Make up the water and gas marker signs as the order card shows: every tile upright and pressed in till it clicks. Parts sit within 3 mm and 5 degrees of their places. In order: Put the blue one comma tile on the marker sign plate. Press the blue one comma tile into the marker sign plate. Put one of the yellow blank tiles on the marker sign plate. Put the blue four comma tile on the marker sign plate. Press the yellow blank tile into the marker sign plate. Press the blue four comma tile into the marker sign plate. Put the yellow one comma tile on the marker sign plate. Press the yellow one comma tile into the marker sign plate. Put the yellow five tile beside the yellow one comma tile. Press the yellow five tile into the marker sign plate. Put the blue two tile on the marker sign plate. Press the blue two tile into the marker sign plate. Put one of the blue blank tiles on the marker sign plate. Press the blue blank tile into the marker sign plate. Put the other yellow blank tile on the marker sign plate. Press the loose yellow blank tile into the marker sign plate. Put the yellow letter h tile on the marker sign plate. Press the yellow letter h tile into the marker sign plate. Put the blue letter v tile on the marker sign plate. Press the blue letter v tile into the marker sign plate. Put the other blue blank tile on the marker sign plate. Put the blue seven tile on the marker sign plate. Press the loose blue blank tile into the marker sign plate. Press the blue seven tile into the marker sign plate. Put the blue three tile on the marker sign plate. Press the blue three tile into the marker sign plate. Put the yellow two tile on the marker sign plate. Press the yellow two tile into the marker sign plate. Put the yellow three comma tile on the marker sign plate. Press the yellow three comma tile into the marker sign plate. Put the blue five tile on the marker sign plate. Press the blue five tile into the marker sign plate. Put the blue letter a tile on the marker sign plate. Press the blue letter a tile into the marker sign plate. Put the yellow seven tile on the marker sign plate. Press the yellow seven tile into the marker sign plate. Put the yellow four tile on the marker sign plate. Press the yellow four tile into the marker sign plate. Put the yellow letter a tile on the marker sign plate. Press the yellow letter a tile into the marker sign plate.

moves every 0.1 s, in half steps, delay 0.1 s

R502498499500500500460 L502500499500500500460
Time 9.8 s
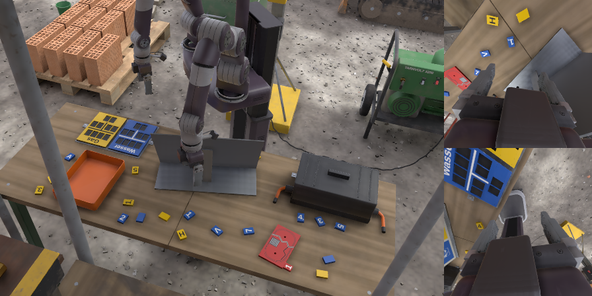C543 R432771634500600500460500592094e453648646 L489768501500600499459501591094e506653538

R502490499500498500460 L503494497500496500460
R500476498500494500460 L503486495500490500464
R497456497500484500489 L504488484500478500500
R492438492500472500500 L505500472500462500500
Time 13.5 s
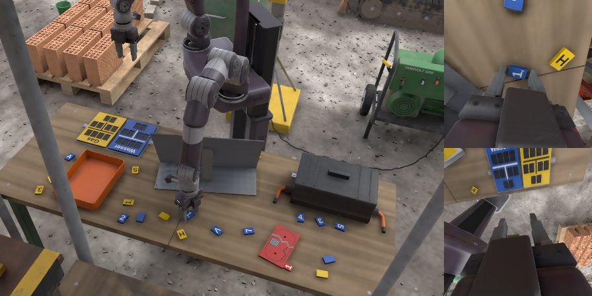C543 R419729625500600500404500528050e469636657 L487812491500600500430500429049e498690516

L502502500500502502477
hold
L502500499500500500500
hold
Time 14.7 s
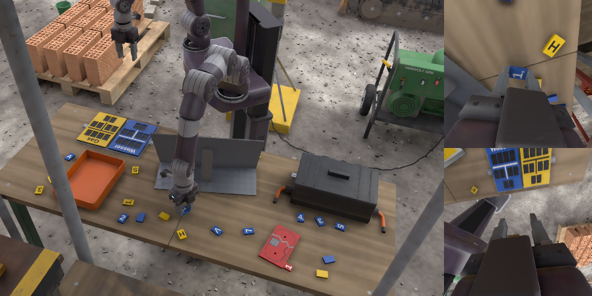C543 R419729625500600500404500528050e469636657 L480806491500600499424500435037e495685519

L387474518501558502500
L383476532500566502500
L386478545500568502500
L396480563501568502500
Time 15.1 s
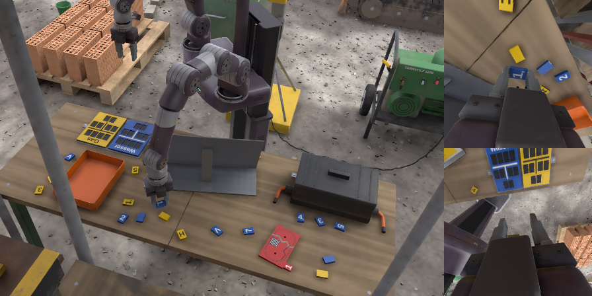C543 R419729625500600500404500528050e469635657 L457800495500600500405500470037e482684526

L405480580502570500500
L419482596501570502500
L435486608501568502500
L457490617502568500500
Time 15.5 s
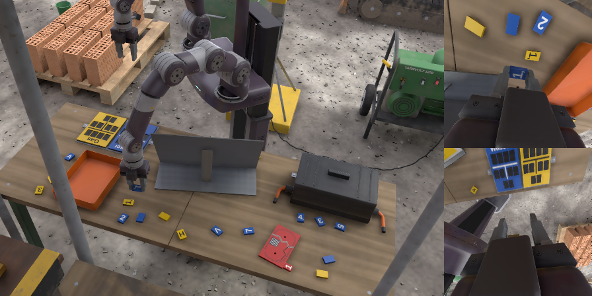C543 R419729625500600500404500528050e469635657 L437796511500600499402500520037e470682538

L475490621502570500500
L496494627502570500500
L510498628502568500500
L519504628502568500500
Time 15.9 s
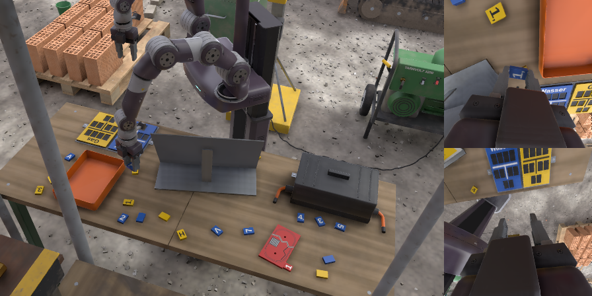C543 R419729625500600500404500528050e469635657 L430794537500600499424500565037e465677553

L521510626502570500500
L519516626502570499500
L515520625502570499500
L511522618502568500500
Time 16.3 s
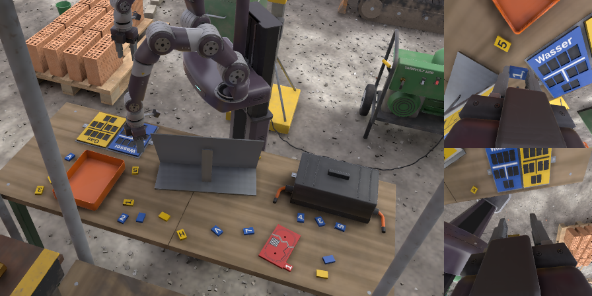C543 R419729625500600500404500528050e469636657 L433796564500600499465501594037e462674570

L507524607502566500500
L508526588502560500500
L504526571502548500500
L502524550502534500500
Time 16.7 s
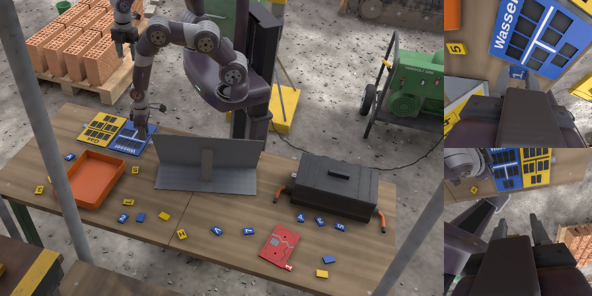C543 R419729625500600500404500528050e469636657 L434801586500600499512501599037e459677586

L503522532502524500500
L503516515502514500500
L503508505
L504502501
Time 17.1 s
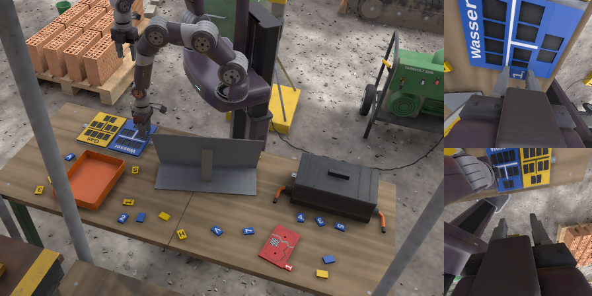C543 R419729625500600500404500528050e469636657 L434805594500600500531500595037e458681591

hold
hold
hold
L502500499
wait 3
L500506500
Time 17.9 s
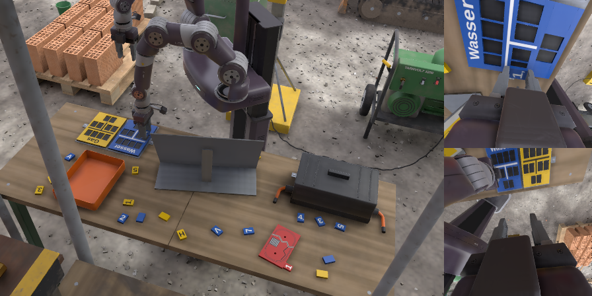C543 R419729625500600500404500528050e469636657 L434806595500600500531500595037e458682591

L500514502
L500518502
L500516500
L502514499
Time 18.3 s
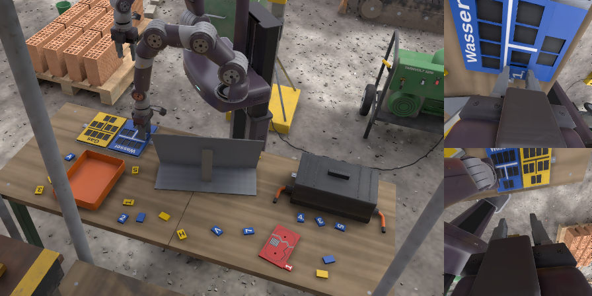C543 R419729625500600500404500528050e469636657 L434809595500600500531500595037e457684592

L504512499500498500510
L502506499500498500508
L502500499500500500500
hold
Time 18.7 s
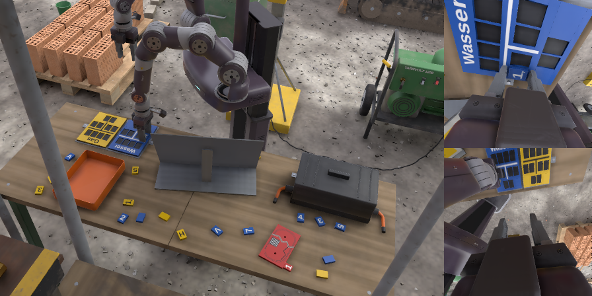C543 R419729625500600500404500528050e469636657 L434811595500600500530500595045e456686592

hold
L504488501
L502478500
hold
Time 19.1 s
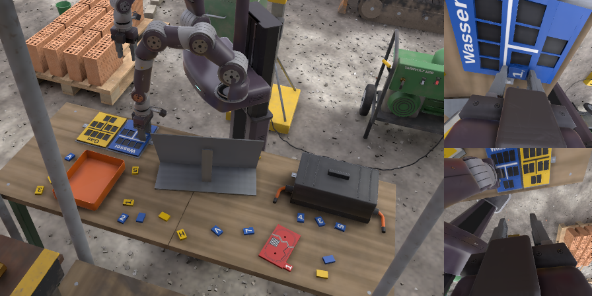C543 R419729625500600500404500528050e469636657 L434809595500600500530500595045e456686592

hold
hold
L502500499500500500479
hold
hold
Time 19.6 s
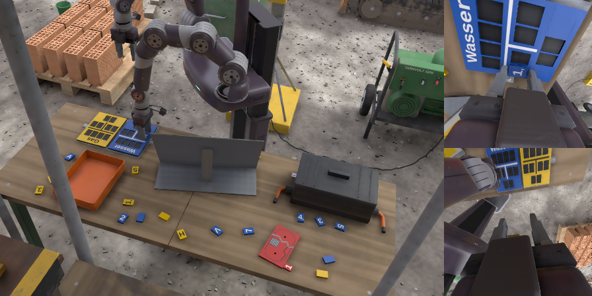C543 R419729625500600500404500528050e469636657 L434808595500600500530500595033e457684592

hold
L502502499
L502512499
L502518499
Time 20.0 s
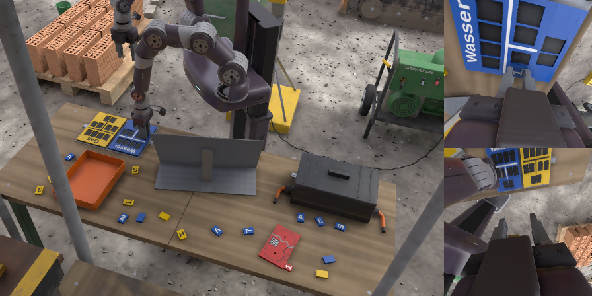C543 R419729625500600500404500528050e469636657 L434809595500600500530500595024e457684592

L502520500
L502520499
R500500498
L502520499
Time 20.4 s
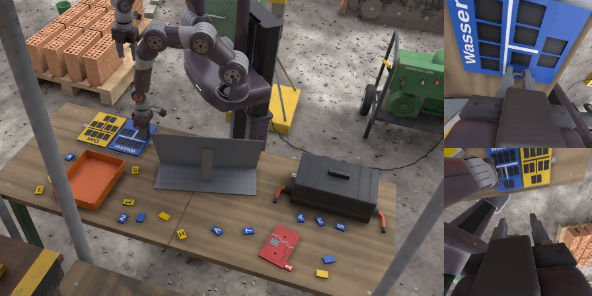C543 R419729625500600500404500528050e469635657 L434810595500600500530500595024e456686592

hold
hold
L502508499
L502496499
L503480495500498500500
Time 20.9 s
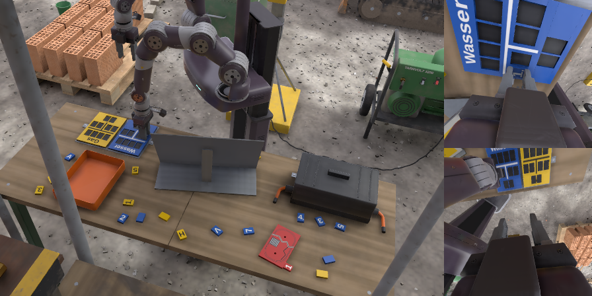C543 R419729625500600500404500528050e468636657 L434810595500600500531500595024e456686592

L503460486500494500526
L505444472500486500500
L504432456500480500500
L501422435500470500500
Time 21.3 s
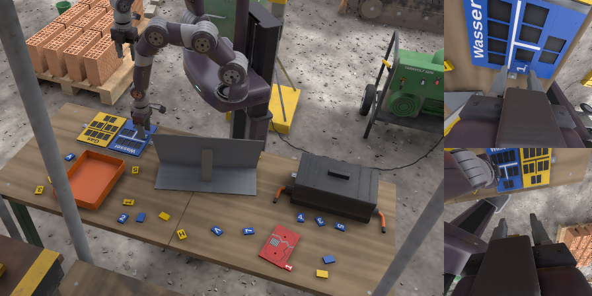C543 R419729625500600500404500528050e469636657 L434803592500600500526500597050e459679589

L502416416500464500500
L503412404500460500500
L504412398498458500500
L504412396499458498500
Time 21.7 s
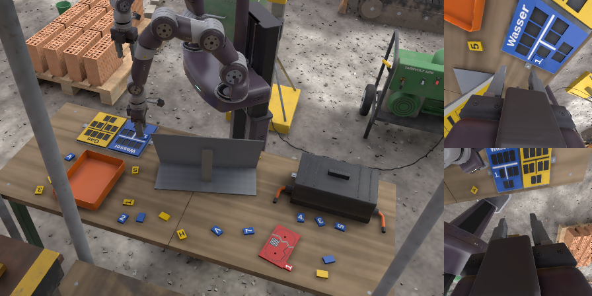C543 R419729625500600500404500528050e469636657 L433786576499600501502499600050e466665578

L507414395499458498500
L510416391498458500500
L513420388498458500500
L520428383499458498500
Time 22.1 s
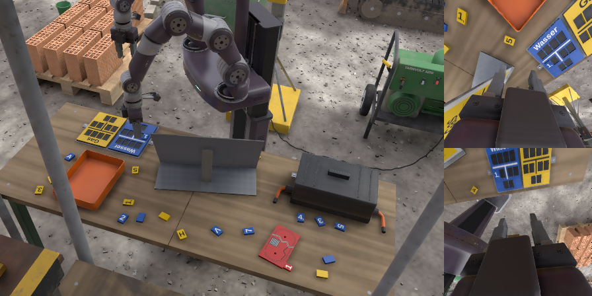C543 R419729625500600500404500528050e469636657 L434768554499600500471499596050e477655567

L528436383499456498500
L531446388498456500500
L529452396498458500500
L526462410500464500500
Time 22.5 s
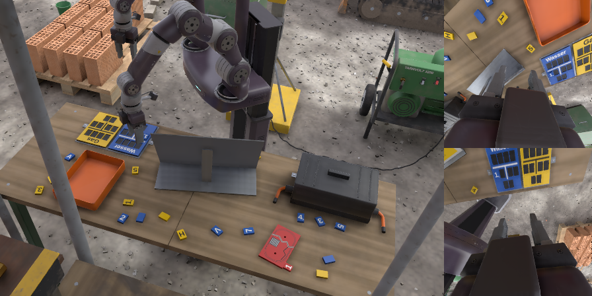C543 R419729625500600500404500528050e469636657 L438754530500600500443500582050e485651558

L522472425500472500500
L518486443499480498500
L514496458499486498500
L510500476498492500500
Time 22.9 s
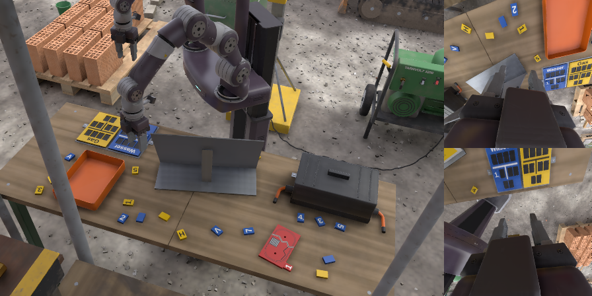C543 R419729625500600500404500528050e469635657 L442748514500600501427499568050e488651551

L507504489
hold
hold
hold
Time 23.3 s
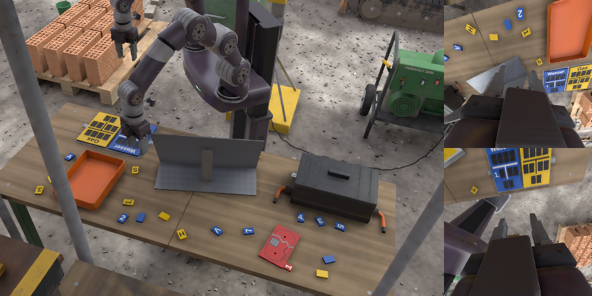C543 R419729625500600500404500528050e469635657 L443748511500600500424500565050e488652549

B499502502
B498509508
B495519516
B492530524
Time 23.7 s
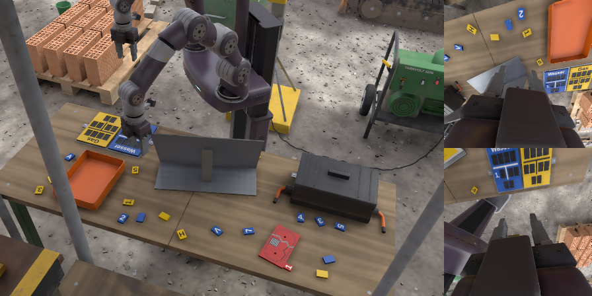C543 R419729623500600500404500527050e470635655 L444748510500600499424501565050e489652548

B489539532
B488548538
L500500500 B486554544
B484560548
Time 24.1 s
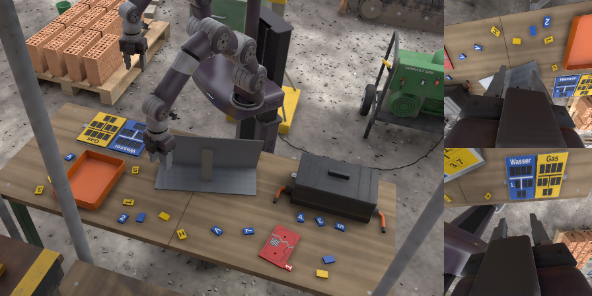C543 R432729601500600500402500518050e478636638 L468748490500600500418500557050e507652533

B482563552
B481566555
B480567556
B480566555
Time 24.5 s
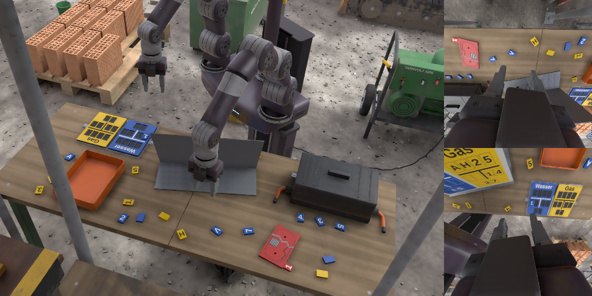C543 R455729568500600500400500503050e495636611 L507749463500600500410500544050e540652512

B481563553
B483559550
B485553545
B487546538
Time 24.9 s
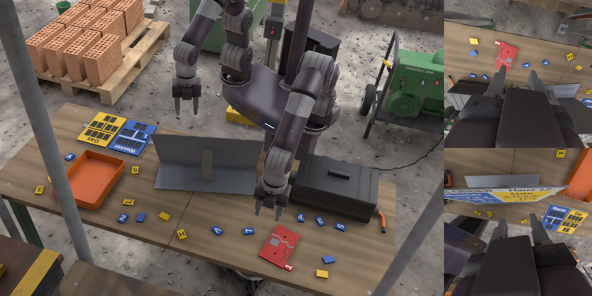C543 R486729537500600500401500487050e518636587 L553749442500600500405500530050e578652496

B489538532
B492530524
B495520516
B498509508
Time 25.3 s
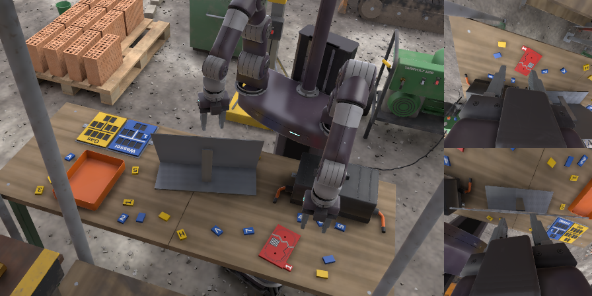C543 R507729521499600500403500478050e534636573 L583749433500600500402500520050e602652489

hold
hold
hold
hold
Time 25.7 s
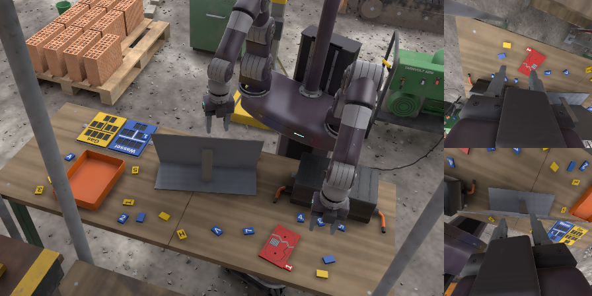C543 R509729519500600500403500476050e536636571 L586748432500600500402500519050e605652488

hold
hold
hold
hold
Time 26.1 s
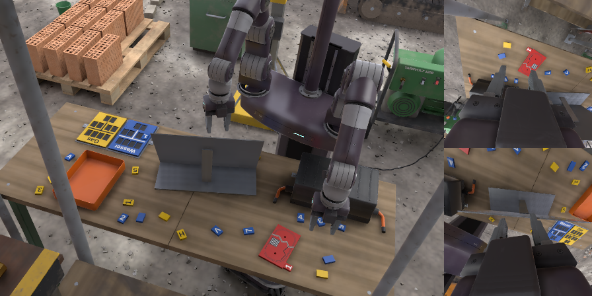C543 R510729519500600500403500476050e536636572 L587749432500600500402500519050e606652488

R509498498500498500500 L501484504
R523498489500494500500 L512472503
R540512481500488500500 L534470502
R552530471500482500500 L555486503
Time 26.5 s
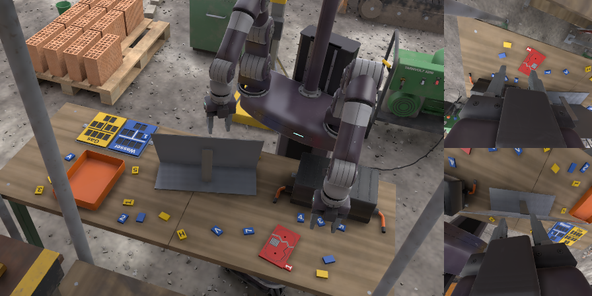C543 R511729518500600500403500474050e536636571 L588746432500600500402500519050e606651489

R567550463500474500500 L551532502
R576564457499466498500 L536582503
R582576452499464498500 L520614501
R586582451498462500500 L513624499
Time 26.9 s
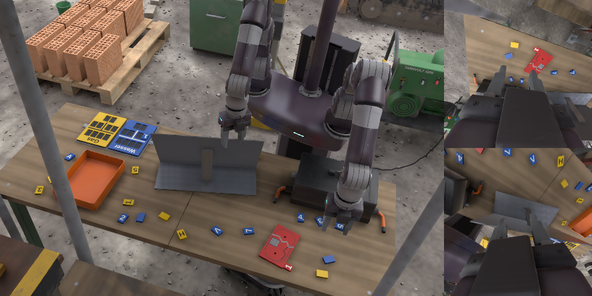C543 R524738510500600501410500457050e538639562 L597752432500600500402500519050e610653487

R590584450498462500500 L510628502
R593582455499462498500 L509628504
R598580462499462498500 L507620504
R602580471499462498500 L506608501
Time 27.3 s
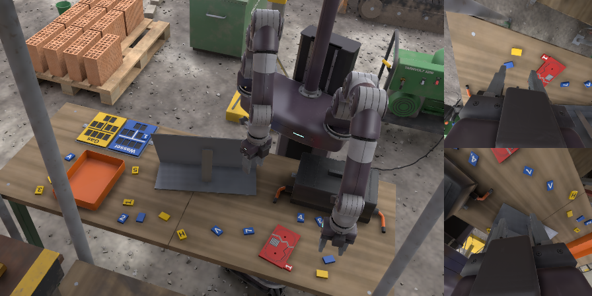C543 R543756498499600501424500435050e545649546 L600779432500600501402500519050e609667475

R600582477497462497500 L503592503
R597586480499462498500 L503574503
R596590484500462498500 L501556504498498500500
R593592490501462496500 L500538502
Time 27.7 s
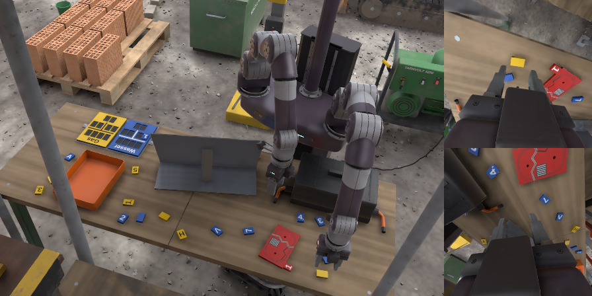C543 R564774492499600501445501416050e557662534 L601800432500600501402500519050e608682468

R583590495501462496500 L500522500
R574584499503462497500 L500510502
R561574502501466496500
R546564505501472496500
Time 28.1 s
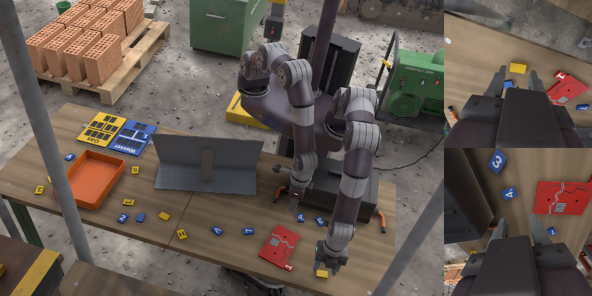C543 R582792489500600504470504405050e570679526 L601806432500600500402500518050e608687466

R530548505499482498500
R517536504498488500500
R508522502
R504510501
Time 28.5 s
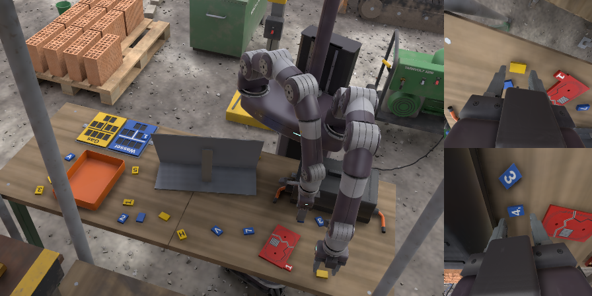C543 R589804490500600504485504401050e575689524 L601806432500600500402500518050e608687466

hold
hold
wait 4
R499498504
R497498505 L497496505
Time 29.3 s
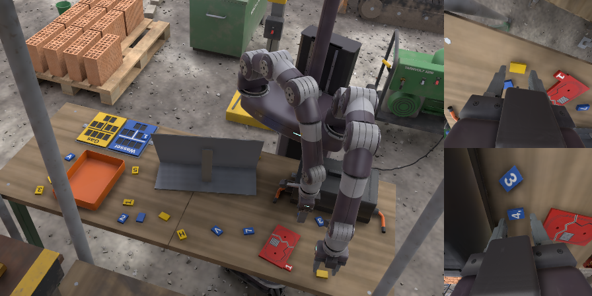C543 R589805489500600504486504401050e575691524 L601806432500600500402500518050e608687466

R495498505
hold
hold
hold
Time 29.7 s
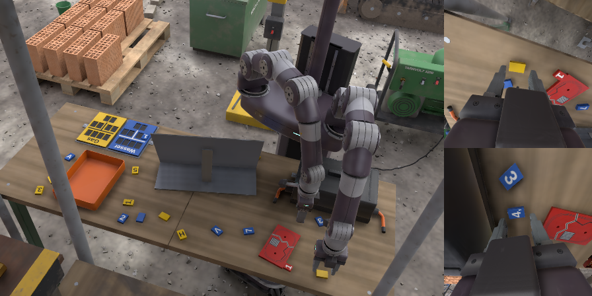C543 R589805490500600504486504401050e575690524 L601806433500600500402500518050e607687466

R507510504496500499500 L501510502500498500500
R513520507492502500500 L501524504500496500500
R509524506 L501528504
R503522505 L500524502
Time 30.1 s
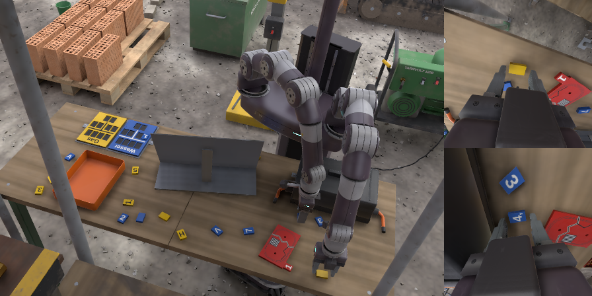C543 R590808490500600501485501401050e576692524 L601809433500600500401500516050e607689466

R499518504 L500516502
R499510504 L500508502
hold
R501498502498500500476 L499498504500500502476
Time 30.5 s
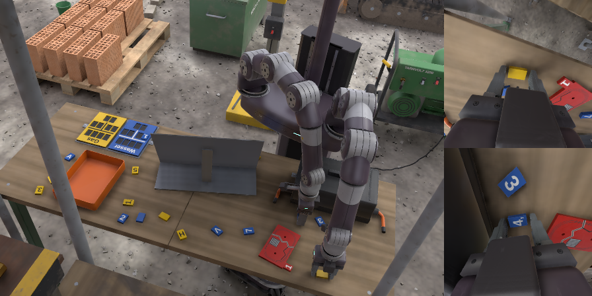C543 R591811490500600501485501401050e577695524 L601813433500600500401500516050e607693465

R500498502
hold
hold
R500496502 L500496502
R500486502 L500486502
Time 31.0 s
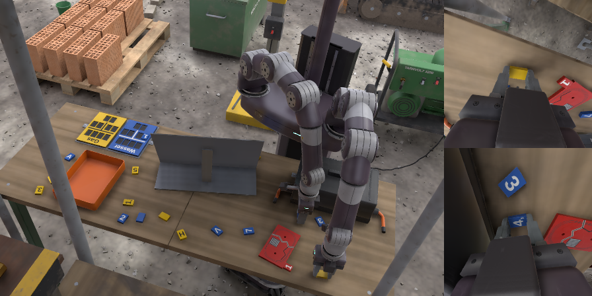C543 R591811490500600500485500401037e577695524 L601813433499600500401499516037e608693465

R499474504500502500500 L499474504
R495460505500506500500 L494462507
R488450505500512500500 L487452509
R478432507500524500500 L474442514
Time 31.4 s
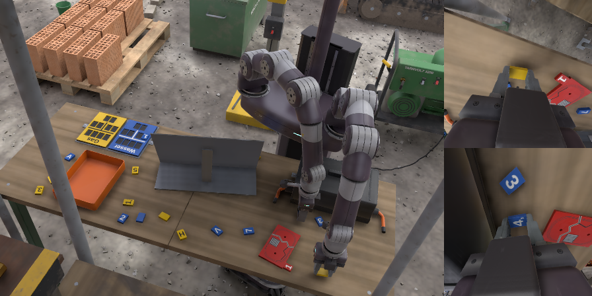C543 R590807490500600500483500402037e576691525 L601808433499600500401499517037e608689466

R466416512500536500500 L460432519500500498500
R454400520502552500500 L444420526
R444388528502566500500 L432410533
R439382533502574500500 L426406536
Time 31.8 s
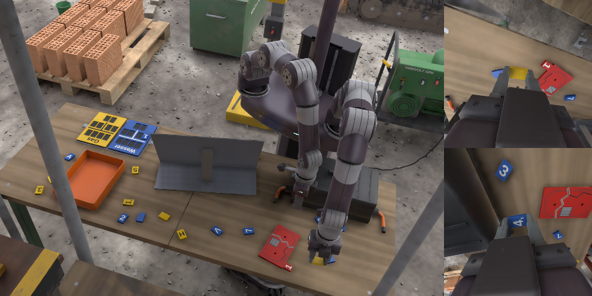C543 R584790493501600499458500409037e571675529 L593794436500600499401500516037e603677472

R436382536501578502500 L424408535
R435384540501578502500 L424410535
R434388542504578501500 L422412535
R432390543504578501500 L419412536
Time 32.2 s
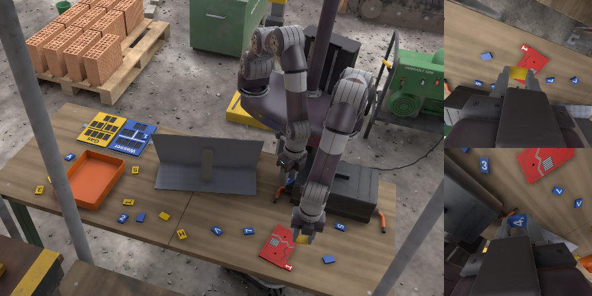C543 R571766500501600499417500445037e560654542 L577775443501600499401501516037e596663483

R430390545501578502500 L419414536
R425392546501578502500 L424420535
R421394545502578500500 L430428533
R414404541504578501500 L440440527
